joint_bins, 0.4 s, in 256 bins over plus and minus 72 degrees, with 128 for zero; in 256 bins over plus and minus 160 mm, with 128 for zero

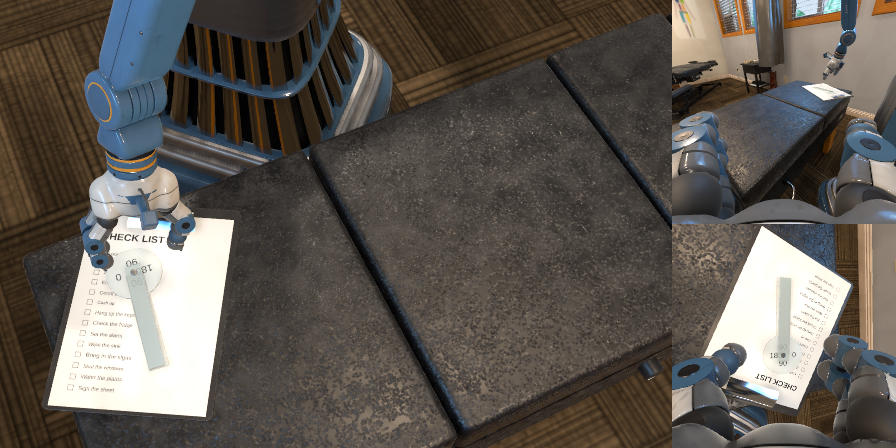R joints 43 40 -44 122 140 27 -65, 119 -610 127, 9 -41 -91, -79 -59 19, 71, tips 0 -47 115, 15 46 116, -15 46 117. L joints 32 65 15 96 48 66 -61, 446 55 222, -5 -100 -7, -100 4 3, 115, tips 0 72 116, 15 -71 117, -15 -71 117. Torso joints 30. Camera 511 -1006 1108, -14 46 -88, 94 33 2

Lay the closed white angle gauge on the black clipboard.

113 135 113 149 159 163 110 156 128 128 128 128 128 128 128 128 128 128 128 128 128 128 128 128 255 128 128 128 128 128 128 128 128 128 128
